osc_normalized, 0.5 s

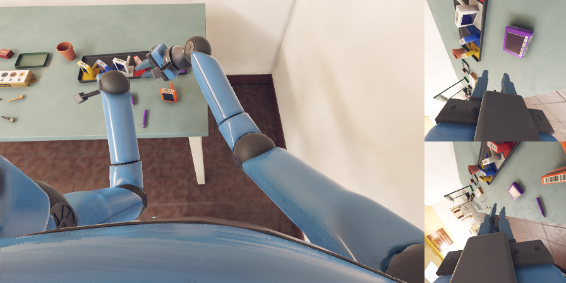R 591 311 189, 7 85 -51, -20 -49 -85, 20. L 549 465 101, 38 59 -71, -73 -28 -62, 32. Camera 93 9 733, 45 7 -89, 15 -99 0

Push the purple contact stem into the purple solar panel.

[0.000, 0.000, 0.000, 0.000, 0.000, 0.000, 0.58, -0.172, -0.227, -0.039, -0.419, -0.319, 0.255, 0.32]
